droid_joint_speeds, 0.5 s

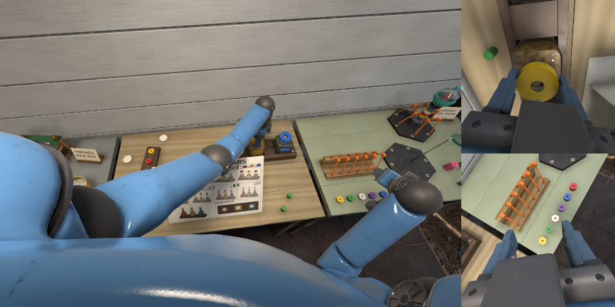R joints 30 -1 138 0 -94 1, 446 -429 316, 58 -34 -74, -52 -86 -1, 68. L joints -20 43 46 0 -89 -66, 635 12 135, 0 0 -100, -100 -8 0, 57. Torso joints 828. Base. Camera 95 15 887, 49 12 -86, 24 -97 0

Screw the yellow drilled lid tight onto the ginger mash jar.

[0.00, 0.00, 0.00, 0.00, 0.00, 0.00, 0.27, 0.00, 0.00, -0.01, 0.00, 0.01, -2.04, 0.45, 0.000, 0.000, 0.000, 0.000]
